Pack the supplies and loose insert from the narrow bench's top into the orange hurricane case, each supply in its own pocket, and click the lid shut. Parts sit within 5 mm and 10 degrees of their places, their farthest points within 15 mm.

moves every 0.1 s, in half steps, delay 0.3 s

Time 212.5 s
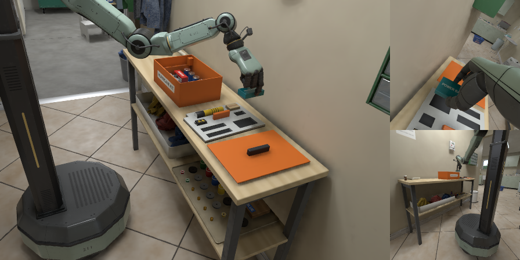C533 R560623521518598511548501412029t520523649i520588650m508554576r487552567e450594550

hold
Rt501520496
R500510500498500501500
R499534498496500500500
R497556499493500500500
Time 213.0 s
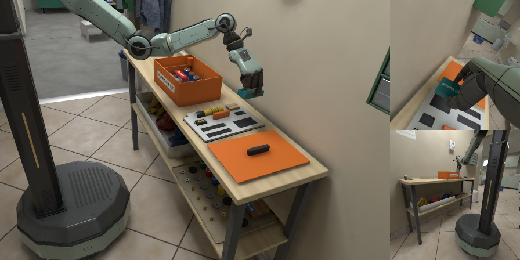C533 R560623521518598511548501412029t520523649i520588650m508554576r487552567e450595550

R498574501491500501500
R500578500491500501500
R497580499491500501500
R498570501490500499500
R498556501493500500500
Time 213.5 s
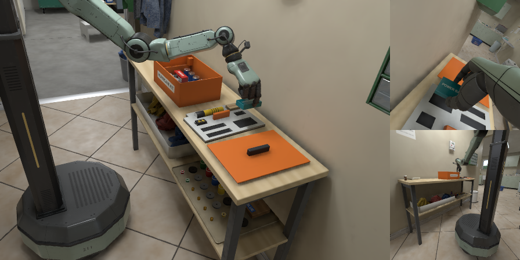C533 R560637521516598505548497412029t520523649i520588650m508554576r487552567e448598552

R498536501496500500500
R500514500
hold
hold
hold
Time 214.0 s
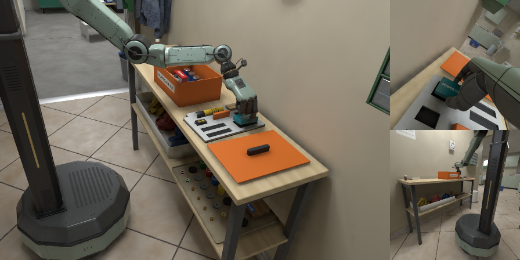C533 R559653521516599499548491413029t520523649i520588650m508554576r487552567e446601554

hold
R498500501
R498504501
R501508502
R501508502
R499506503
R500504507
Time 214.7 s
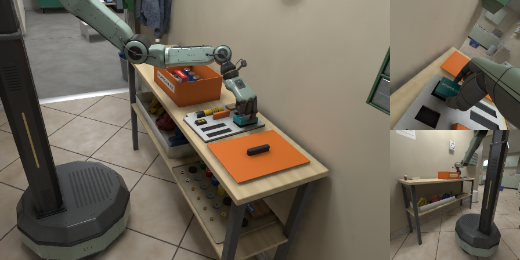C533 R559653521516599499548491413029t520523649i520588650m508554576r487552567e446601554

R502500511
R502500506504498500500
R501506497516498499500
R499508491522500498500
R499508491t500520496
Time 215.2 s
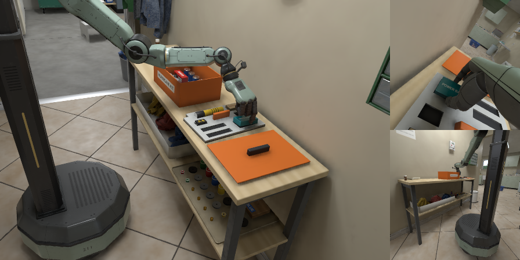C533 R560655522516599499548491413029t520523649i520588650m508554576r487552567e447601554

R497506495
R497504499
R498502501
hold
hold
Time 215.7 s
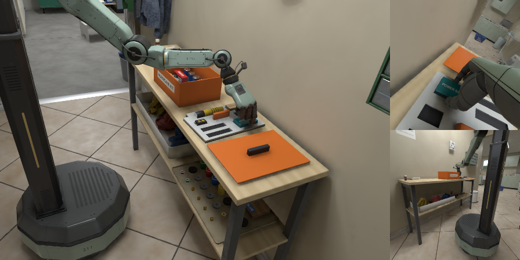C533 R560657521517598510549500413029t520523649i520588650m508554576r487552567e446601551

R500500500t501514498i502486498
Rt500504500i500496500
R500498500t500499500i500501500
hold
Rt500499500
Ri500501500
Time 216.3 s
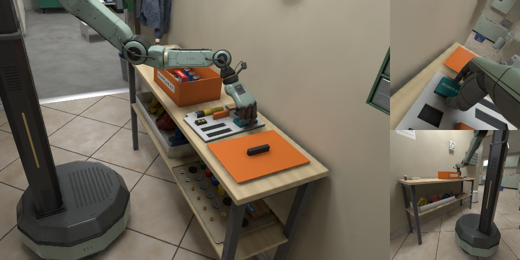C533 R560657521517598510549500413030t519523649i520589650m508554576r487552567e446601551

Rt500497500i500503500
Rt500494500i500506500m500499504r500498504
Rt500496500i500504500m500498508r500497507
Ri500502500m500498509r500497508
Rm500500508r500499507
R500494500t500501500m500500506r500500505
R500462500
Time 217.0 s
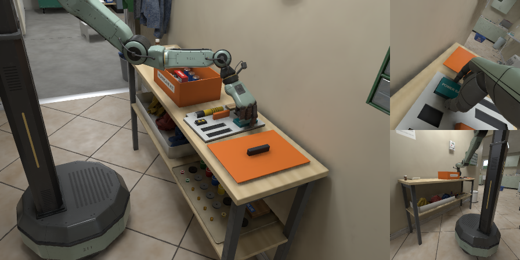C533 R560657521517598510549500413038t519517649i520595650m508552582r487549573e446601551

R499422503r500500502
R492390510499496498500
R481380522497492499500
R465394542496488500500
R454416558496486500500
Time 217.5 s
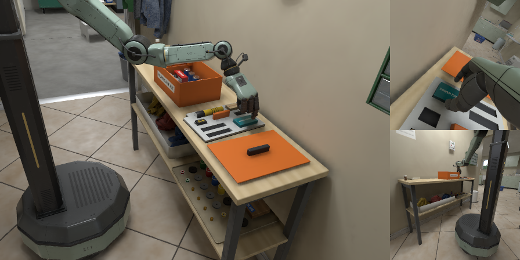C533 R560645522518598510549500413037t519517649i520595650m508552589r487548579e446601551

R442440576496484500500
R429460589494482502500
R419478600493480500500
R415490605494480499500
R412498607493478500500
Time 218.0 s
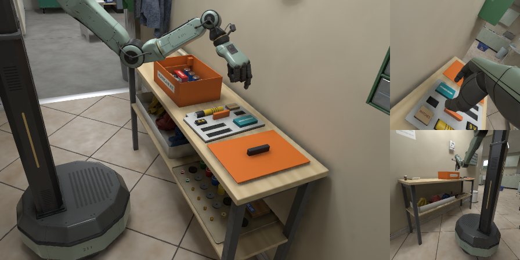C533 R548621537518598507559495420037t519518649i520595650m508552589r487548579e441607557

R412500607493476500500
R412500607492476498500
R411500605493476497500
R410502604493474497500
R407504603493474497500
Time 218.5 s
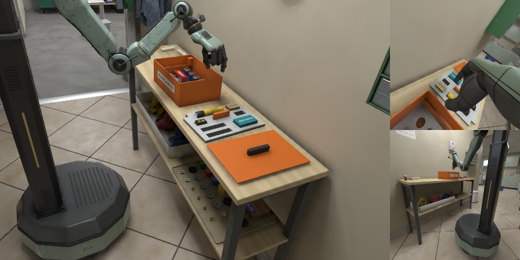C533 R524618566520598504574487434037t519518649i520595650m508552589r487548579e424620569

R406506601492474495500
R405506600492472495500
R403508596494472494500
R400510596494472494500
R399512594494472494500
